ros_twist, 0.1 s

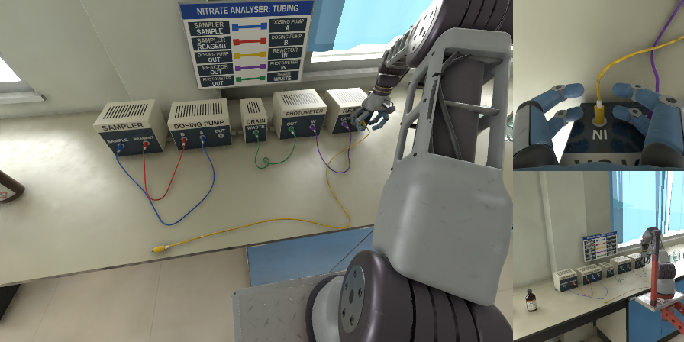R 900 -371 45, -6 0 -100, -2 100 0, 36, tips 19 -26 131, 18 26 130, -18 28 130, -18 -31 131. Base. Head -9 49. Camera 304 178 538, 65 -10 -75, -15 -99 0

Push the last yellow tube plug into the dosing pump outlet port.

twist: {linear: {x: 0.000, y: 0.000, z: 0.000}, angular: {x: 0.00, y: 0.00, z: 0.00}}
gripper: {position: 0.034}
thumb: {thumb_x: 0.000, thumb_y: 0.000, thumb_z: 0.000}
index: {index_x: 0.000, index_y: 0.000, index_z: 0.000}
middle: {middle_x: 0.000, middle_y: 0.000, middle_z: 0.000}
ring: {ring_x: 0.000, ring_y: 0.020, ring_z: 0.000}
cmd_vel: {linear: {x: -0.001, y: 0.001}, angular: {z: -0.01}}
head: {pan: 0.00, tilt: 0.00}
